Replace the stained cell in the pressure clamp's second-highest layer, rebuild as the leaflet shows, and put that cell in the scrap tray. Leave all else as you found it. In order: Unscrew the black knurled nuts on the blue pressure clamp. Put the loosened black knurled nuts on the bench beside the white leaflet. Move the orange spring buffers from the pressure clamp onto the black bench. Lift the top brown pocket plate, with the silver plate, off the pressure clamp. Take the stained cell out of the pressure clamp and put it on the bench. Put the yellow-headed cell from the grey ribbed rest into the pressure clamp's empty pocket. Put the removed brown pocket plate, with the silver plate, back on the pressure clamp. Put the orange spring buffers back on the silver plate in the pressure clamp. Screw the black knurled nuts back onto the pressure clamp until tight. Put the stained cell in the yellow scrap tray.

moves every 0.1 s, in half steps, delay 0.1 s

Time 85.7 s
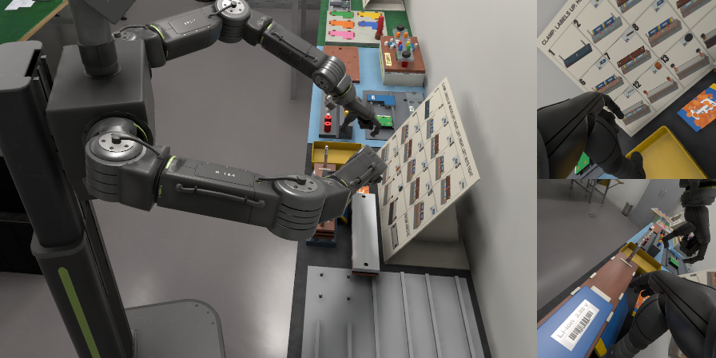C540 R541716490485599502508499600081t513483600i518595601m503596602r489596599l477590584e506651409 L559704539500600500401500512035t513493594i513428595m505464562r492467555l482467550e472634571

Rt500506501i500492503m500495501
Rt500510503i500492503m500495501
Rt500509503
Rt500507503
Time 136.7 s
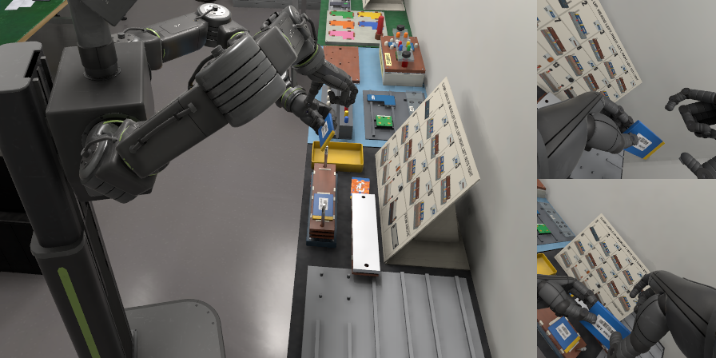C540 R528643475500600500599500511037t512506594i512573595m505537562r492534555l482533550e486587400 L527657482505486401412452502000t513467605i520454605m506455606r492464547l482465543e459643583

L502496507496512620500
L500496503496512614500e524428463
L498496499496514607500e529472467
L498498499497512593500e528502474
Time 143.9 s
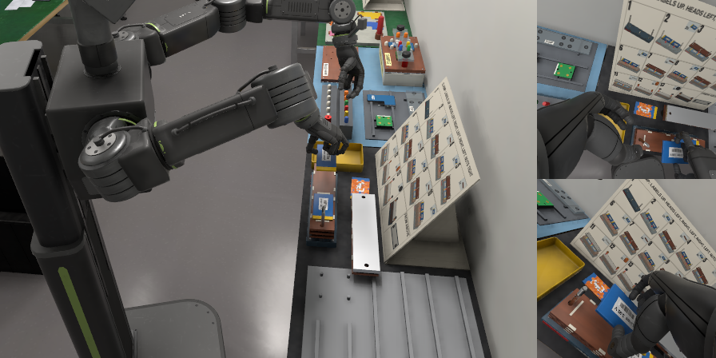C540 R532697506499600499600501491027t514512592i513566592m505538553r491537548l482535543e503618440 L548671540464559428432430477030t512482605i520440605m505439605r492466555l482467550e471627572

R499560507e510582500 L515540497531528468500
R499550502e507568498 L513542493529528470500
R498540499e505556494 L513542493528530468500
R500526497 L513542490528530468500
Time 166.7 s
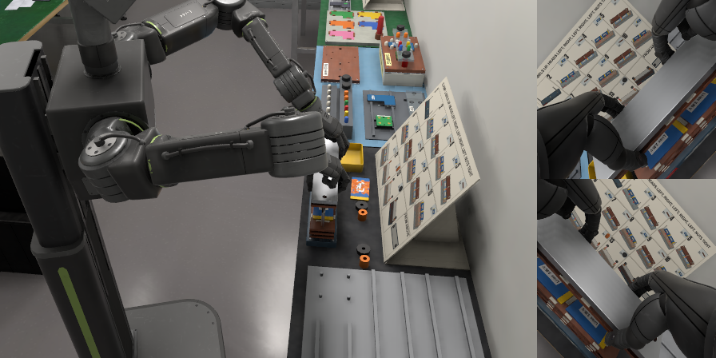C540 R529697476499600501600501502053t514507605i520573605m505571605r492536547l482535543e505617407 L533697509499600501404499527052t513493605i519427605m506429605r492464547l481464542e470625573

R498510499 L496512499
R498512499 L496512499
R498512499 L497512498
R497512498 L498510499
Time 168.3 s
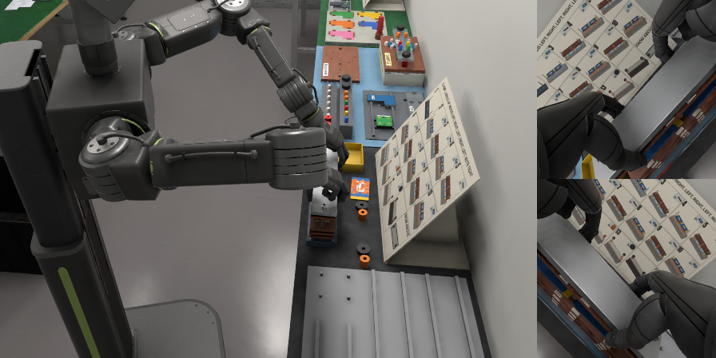C540 R529706476495600505600504502053t513507605i520573605m505571605r492536547l482535543e506624406 L533704509495600505404494527053t512494605i519428605m506429605r492464547l481464542e473628570

R498512496e502510501 L498514496
R498512496e502510501 L498514496
R498510496e502508501 L497514498
R498510496498498499500e502508504 L497514498498502499500
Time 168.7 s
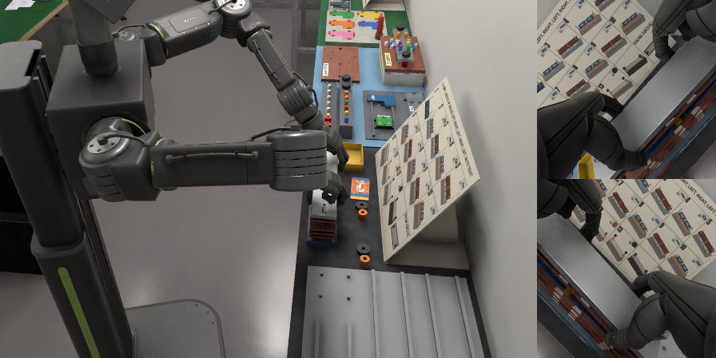C540 R529708476495600505600504502053t514507605i520573605m505571605r492536547l482535543e506625407 L533706509496600505404494527053t512494605i519428605m506430605r492464547l481464542e473630570

R498510496e501506511 L497514498
R498510499497498498500e502506510 L497514498497502498500
R498508499495498496500e502506510 L496514499495502496500
R497508498e502508510 L496512499
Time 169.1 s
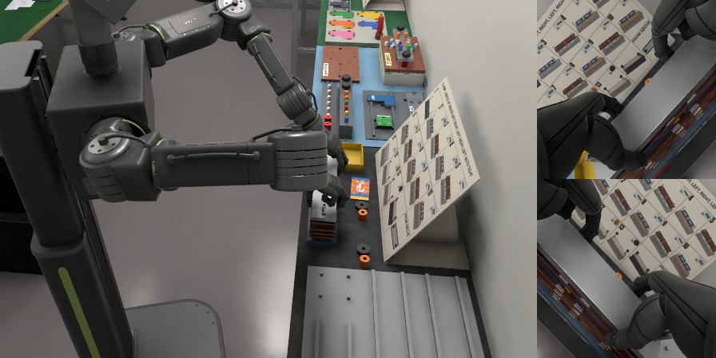C540 R529710476496600504600504502053t514507605i520573605m505571605r492536547l482535543e506626408 L533709509496600504404495527053t512494605i519428605m506430605r492464547l481464542e473632570

R496508499495500496500e503510512 L496514499495502496500
R496508499495500496500e502504517 L496514499495502496500
R496508499497498495500t498538490i500480498m499482496 L496512499
R497508498 L496512499497502498500
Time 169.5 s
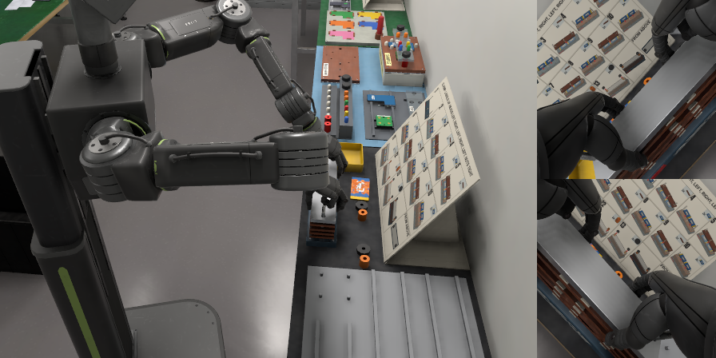C540 R529712476498600501600502502053t514507605i520573605m505571605r492536547l482535543e507627410 L533712509498600501404498527053t512494605i519428605m506429605r492464547l481464542e472634571

R498508499 L496510499
hold
hold
hold
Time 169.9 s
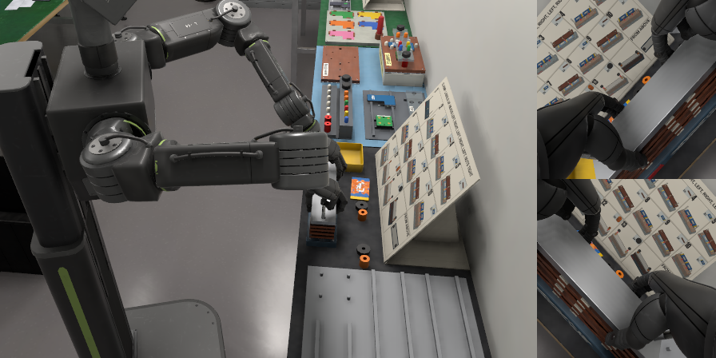C540 R529713476499600501600501502053t513507605i521573605m505571605r492536547l482535543e507628411 L533713509499600500404499527053t512493605i519427605m506429605r492464547l481464542e472636571

R497498498500500500500t498533492i499483498m500484496 Lt499467493i500517499m499516497
R497500498t499514499i500493500m500493499 L498500499t499486499i500507500m500507499
Rt500499500i500501500m500501500 Lt500501500i500499500m501500500
R498498499t500499500i500501500 L498498499500500500500t500501500m501499500
R498486499t500499500i500502500m500502500 L497482498t500501500i500498500m500498500
R498468499t500499500i500502500m500502500 L497462498t499501500i500498500m500498500e498472503
R497436500t500496499i500504500m500504500 L497426498t500504500i500496500m500496500e493450505
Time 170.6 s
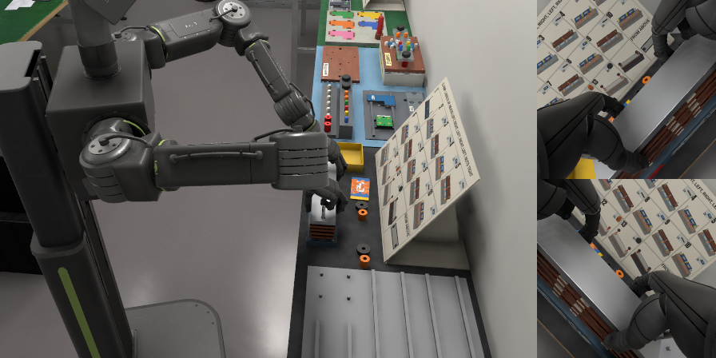C540 R529713476499600501600501502057t514504605i521575605m505573605r492536547l482535543e507628411 L533713509499600500404499527057t513496605i519425605m506427605r492464547l481464542e472636571

R498410496t499490499i500509500m500509500r500500503l500499501 L501398496501502498500t500509499i500491500m500491500r500502502l500501501e492436504
R511400480500502500500t499493500i499508500m500507500r500499503l500498504 L521400473500504500500t500506500i500493500m500493500r500501505l500501503e509436479
R525406459500506500500t499497500i499503500m500504500r500498506l500499503 L544414445500506500500t500503500i500497500r500501504l501502506e530452453
R546434429500510500500i499498500l501499505 L569446414500510500500i500502500r500500503l501501503e555474418
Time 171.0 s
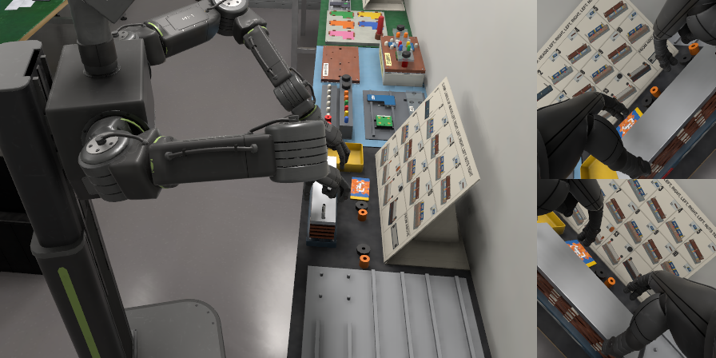C540 R529702475500600501600500502073t513496604i521583606m505580605r492536549l482534544e506621408 L533701508500600500404500528072t513503604i519417605m506420606r492466549l481465543e471628572

R563464405500512500500i500496500r500500503 L585474394500510500500t500499500r500499503e567500397
R573488389498514499500i500498500r500500502l501499503 L590510388501512498500t500499500r500500503l500500501e568522383
R577502385498516499500r500500502 L585542394500510497500
R571528393498514499500l500500501 L565576419500508497500r500500502
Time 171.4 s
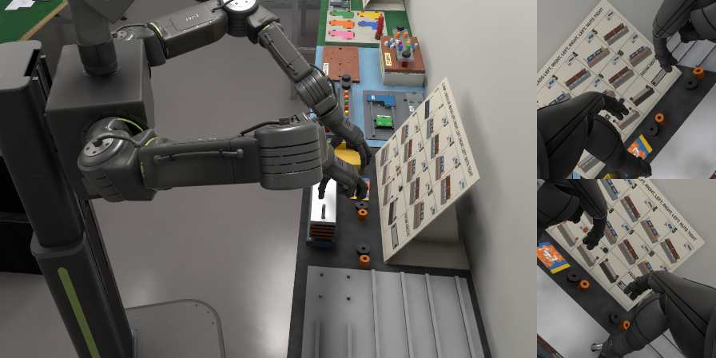C540 R538694463500600501600500496071t512497604i520580606m505581605r492534554l482533549e502616396 L546695494499600500405499533071t513503605i519419605m506419605r492465553l482466547e480625558

R563554405498514499500l500500501e489556443 L541600446l500500501
R545582431e500576464 L520598472r500500501l500500501
R528598456498506499500e507590482 L509584489500502497500r500501501l500500501
R510592478e508576496 L501554498
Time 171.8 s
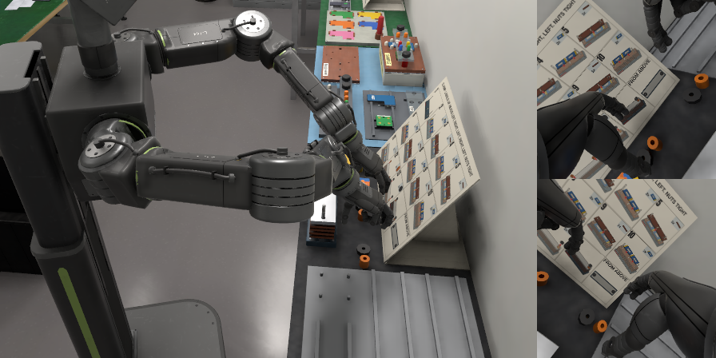C540 R548701447500600500599500489071t512497604i520581606m505581605r492534555l482533550e499622386 L554707483499600501407499536071t513502605i519419605m506419605r492465555l482466548e486635545

R502572491e507562503 L497528500l500500501
R497544498e505536504 Ll501501501
hold
hold
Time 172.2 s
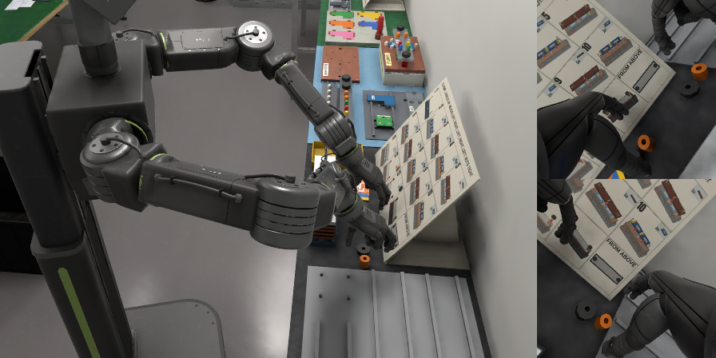C540 R550713444500600500599500488071t512497604i520581606m505581605r492534555l482533550e500633386 L555714483500600500407500537071t513502605i519419605m506419605r492466556l482467550e487640543

hold
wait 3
R498498503
L498498503
R498498506
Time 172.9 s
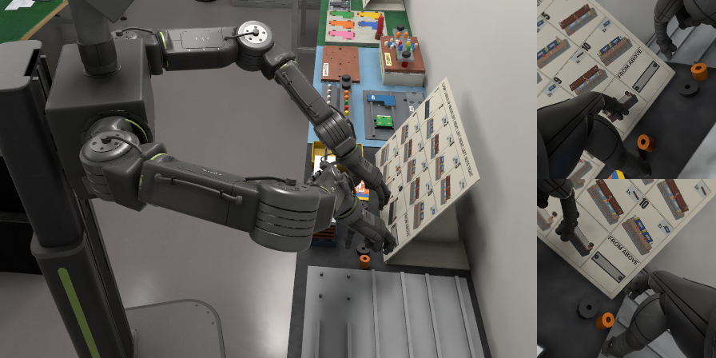C540 R550714444500600500599500488071t512497604i520581606m505581605r492534555l482533550e500633386 L555714483500600500407500537071t513502605i519419605m506419605r492466556l482467550e487639543

R498498503
hold
hold
R497510500t500505501i500498500m500497500 L496510502t500497500i501503500m500503500
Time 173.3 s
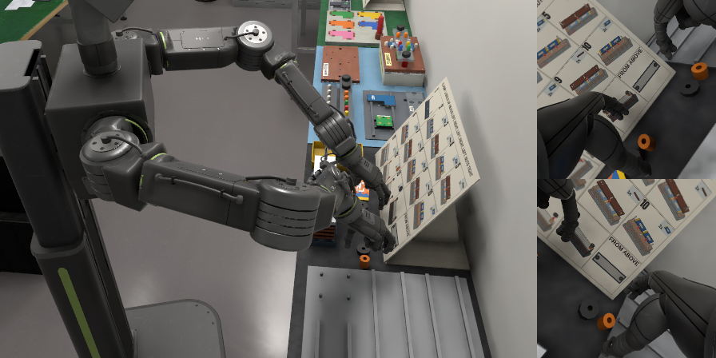C540 R550714445500600500599500488071t512497604i520581606m505581605r492534555l482533550e501633386 L555714483500600500407500537071t513502605i519419605m506419605r492466556l482467550e487639543

R497524500t500510501i500493500m500492500 L496524502t500492500i501508500m500508500
R497542500t500512500i500489500m500488500 L496542502t500488500i500512500m500512500
R497554500t500502500i499500500m500499500 L498554503t500491501i500504501m500504500r500500499
R497552500t501514499i500494500m500494499r500500499l500500499 L498552503t500499500i500501500m500501500r499500500
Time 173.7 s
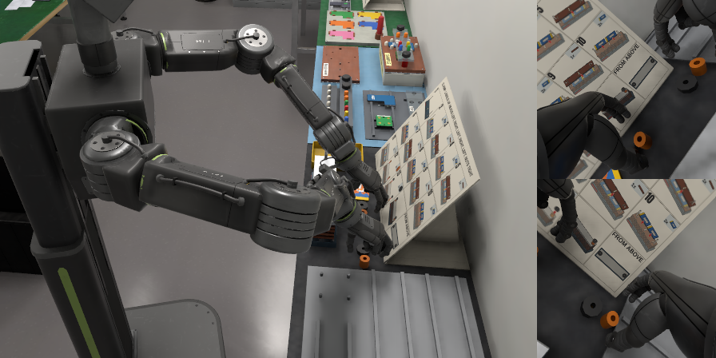C540 R550718445500600500599500488053t513507605i520572606m505572605r492534555l482533550e501635387 L555718483500600500407500537053t513493605i520428605m506428605r492466556l482467550e487642542

R496542499t500501500i500497500m500497500r500499500l500500501 L496542502t500498500i500502500m500503500
R497524500t500502500i500498500l500500501 L497524500t500488498i499508499m499508499r500500499l500500499
Rt499500500i500500499r500500501l500500501 L497512500t500501500i500500499m500502500r501500500l500500501
Rt500499500i500498500 Lt500497500i500502500m500503500l500500501
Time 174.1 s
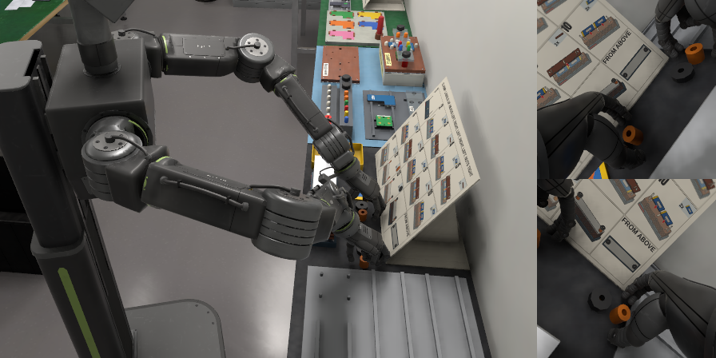C540 R550725445500600500599500488047t513511605i520571606m505569605r492533555l482533551e501640388 L555725483500600500407500537041t513486604i520433605m505433605r491467555l482467550e486647541

Lt500504500i500499500m500498500r500500501l500500501
Ri500498500
Lt500502500m500499500
Rt500502500i500498500m500497500 Lt500497500i500503500m500503500
R497498500500502500500t500508500i500492500m500491500 Lt500491500i500508500m500509500
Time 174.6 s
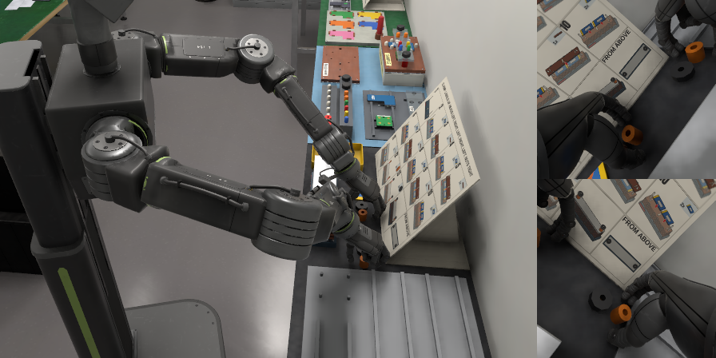C540 R550725445500600500599500488046t513510605i520568605m505569605r492534556l482533551e501640388 L555725483500600500407500537045t513490604i519432605m505431605r492467556l482467551e486647541

Rt500512500i500488500m500488500 Lt500488500i500512500m500512500
R497500500500500500500t500511500i500488500m500488500 Lt500489500i500512500m500512500
Rt500511500i500487500m500487500 L496498502t500489500i500512500m500512500
Rt500510500i500494500m500494500 Lt500494500i500504500m500503500
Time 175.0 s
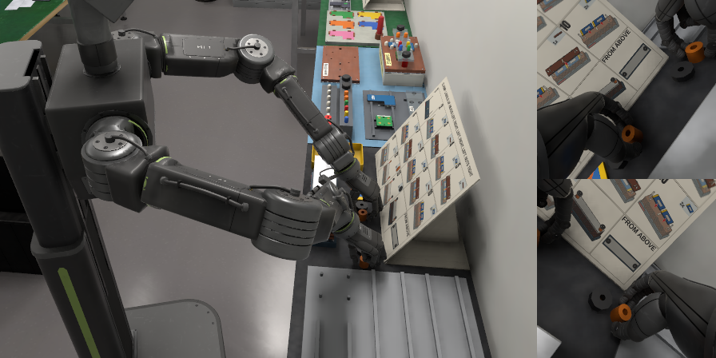C540 R550725445500600500599500488022t513521605i520556606m505556606r492534556l482533551e501640388 L555725483500600500407500537021t513478605i520444605m505444605r492467556l482467551e486647541

R497496500t500504500i500494500m500494500e503492505 L496496502t500496499i500502499m500502499r500500499l500500499
R497484500t500503498i500498499m500498498r500500499l500500499 L497484500t501492497i499503498m500503498r500500498l501500498e502490501
R499466502t501507497i499495498m500496497r500500498l500500498 L497466500t501490496i499505498m500505497r500500497e502474504
R499438502t501513495i499494497m500495496r500500497l501500498 L497434500l501500498
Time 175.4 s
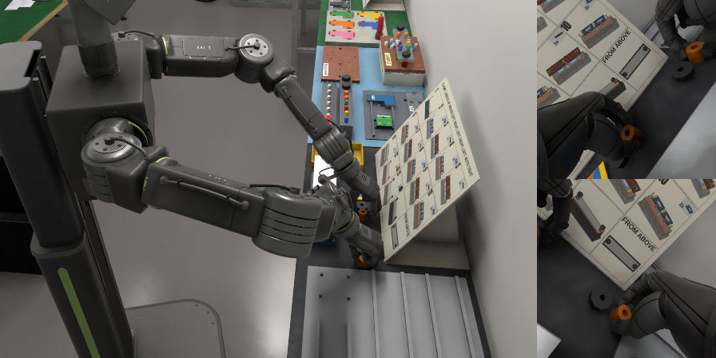C540 R550724445500600500599500488017t513523605i520552606m505552606r492534555l482533550e502640388 L555724483500600500407500537016t513475604i520447605m505446605r492467554l482467549e486647541

R497410500i499495498m500495498l501500498 L496408502t501490497i500506499m499506498r500500497l501500498
R496388502i499494498m500494498r500500498l501501498 L495384503
R491374505t501512497r500500498l501500498e490460484 L493370509500498500500r500500498l500500498e492424529
R477372520r500500498l500500498e487434487 L483370527500494500500r500500498l500500498e482418542
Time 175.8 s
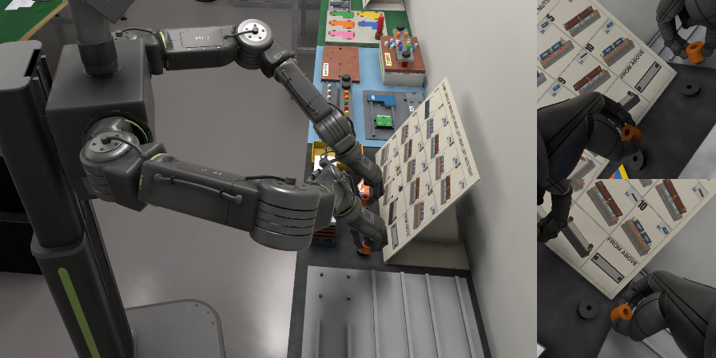C540 R550711445500600500599500488015t513525604i520552605m505552605r492534552l483533548e500633386 L555711484500600500407500536015t513475604i520448605m505447605r492467552l483467547e486639544

R457380535e492434501 L472380552499490502500e473424560
R435404556r500500498l500500498e500436523 L455408579499486502500r500500498l500500498e461438581
R416432573e508434547 L442436602499482502500e448450594
R408462580e514432572 L433466618500478500500e440466601
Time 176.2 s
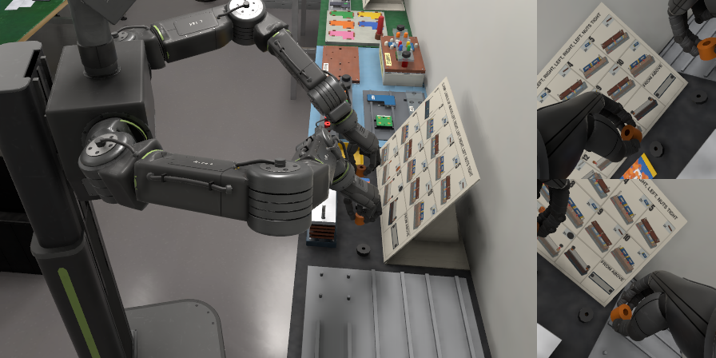C540 R543693450500600501599500488015t513525604i520552605m505552605r492534550l482533545e498623384 L550693491500600500405500531015t513475604i520448605m505447605r492467550l482467545e483627552

R408482577r499501498l500501498e514426585 L430484623500476500500
R422494563e511436583 L432494620500476503500r500499499l500499499
R441498545e507458565 L437498611500478503500
R463498527e504478539 L448500591500482503500
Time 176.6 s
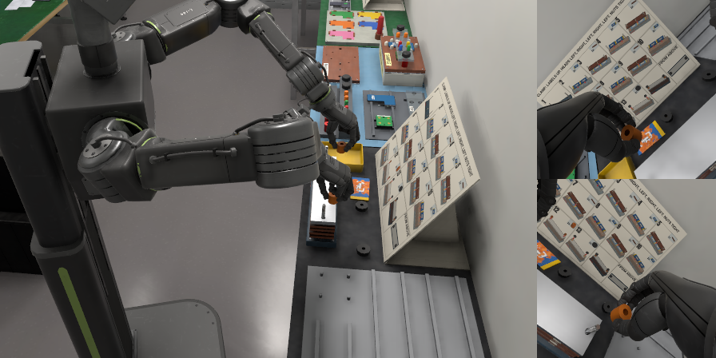C540 R530690462501600500599499488015t513524604i520552605m505552605r491535548l482534543e500612395 L540690510501600500402501519015t513475604i520448605m505447605r492466548l482467544e473622568

Rr500501499l500501499e502492520 L459500567
L473502540502492501500r499499499l500499499
hold
R498500499 L495500506
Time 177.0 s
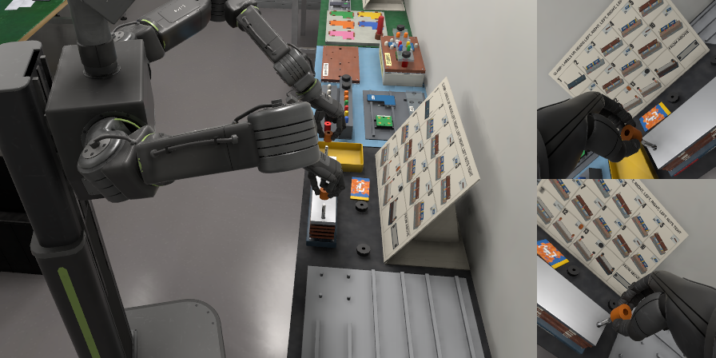C540 R527690464500600500599500488015t513524604i520552605m505552605r491535547l482535543e501610400 L534690520500600500401500513015t513475604i520448605m505447605r492466548l482466543e464622578

hold
Lt500490497i498505498m501505498r500499500
hold
hold
hold
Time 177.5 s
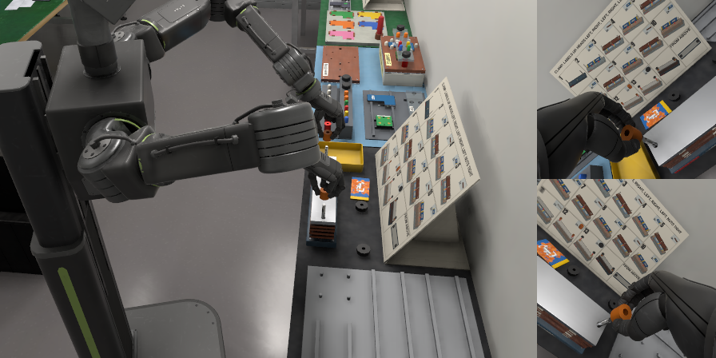C540 R527690464500600500599500488015t513524604i520552605m505552605r492535547l482535543e501610400 L534690521500600500401500512015t513475604i519448605m505447605r491465547l482465543e464622578

hold
R500500497
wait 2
R497502498 L498502496
R497506498 L498506496
R497510498 L498510496
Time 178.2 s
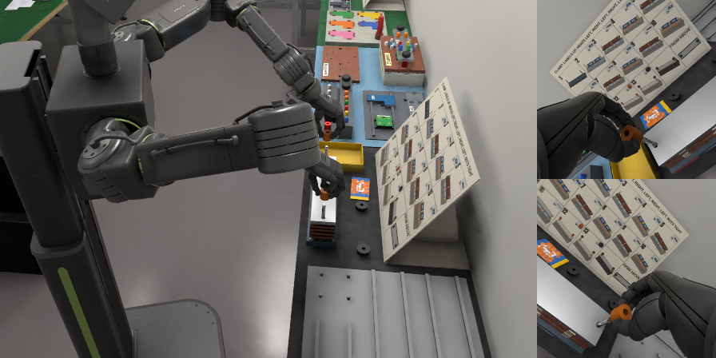C540 R527690464500600500599500488015t513524604i520552605m505552605r492535547l482535543e501610400 L534690521500600500401500512015t513475604i519448605m506447605r491465547l482465543e464622578

R498512499 L498512499500500497500
R498512499 L498514499
R498514499 L498514499
R498514499503500500500 L497514498
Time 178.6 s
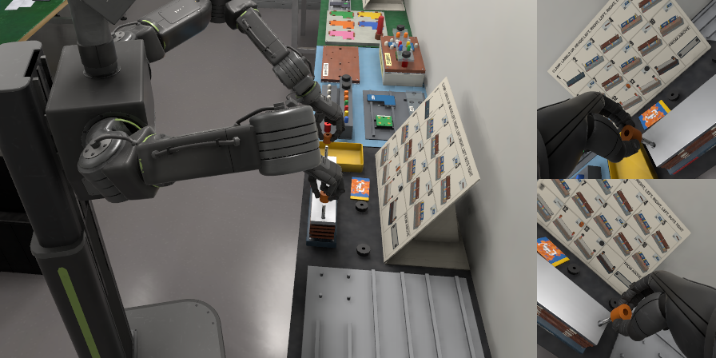C540 R527692464500600500599500488015t513524604i520552605m505552605r492535547l482535543e501611400 L534692520501600500401501512015t513475604i519448605m506447605r491465547l482465543e464623578

R498514499t502512496r500501500 L497514498501500498500
R498514499 L498514499
R498514499 L498514499
R498514499 L498514499
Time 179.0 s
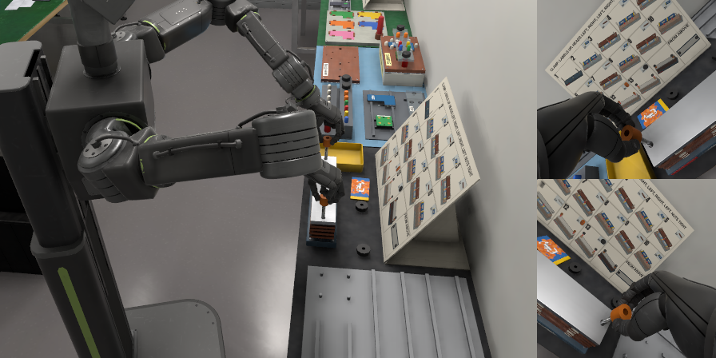C540 R527695464500600501599500488015t513525604i520552605m505552605r492536547l482535543e502613400 L534695520501600500401501512015t513475604i519448605m506447605r491465547l482465543e465625578

R498514499 L498514499
R498514499 L497514500
R497514500 L497514500
R497514500 L497514500
